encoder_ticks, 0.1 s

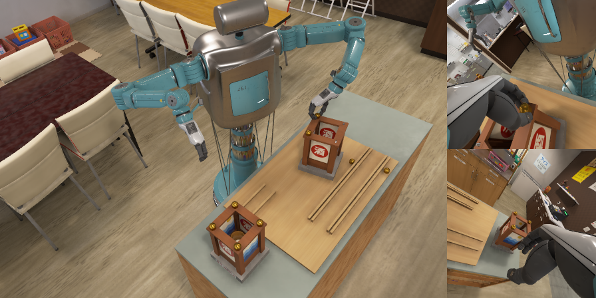R joints 109 89 -88 131 76 -74 44, 400 -361 1156, 0 0 -100, 100 0 0, 46, tips 15 16 124, 21 77 125, 5 77 125. L joints 106 69 -110 119 119 -56 -55, 359 221 1054, 0 1 -100, 5 100 1, 19, tips 16 -31 123, 24 -64 125, 6 -66 124. Torso joints 379. Base. Camera 1279 -565 2101, -65 22 -73, 42 90 -10
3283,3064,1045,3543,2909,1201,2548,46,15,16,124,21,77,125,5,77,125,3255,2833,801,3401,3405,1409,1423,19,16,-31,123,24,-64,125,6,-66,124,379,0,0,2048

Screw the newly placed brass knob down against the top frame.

3280,3065,1042,3543,2905,1205,2549,46,15,16,124,21,77,125,5,77,125,3207,2726,847,3283,3499,1230,1123,4,15,-39,121,23,-58,123,6,-61,123,381,0,0,2048
